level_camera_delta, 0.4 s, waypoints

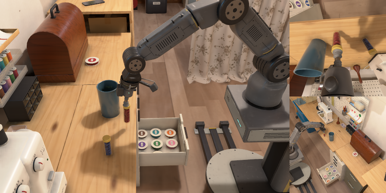R -82 606 753, -20 98 -3, 19 1 -98, 0. Base. Camera 1470, -1 60 80, 100 1 0

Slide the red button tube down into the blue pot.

R490406511500503500500
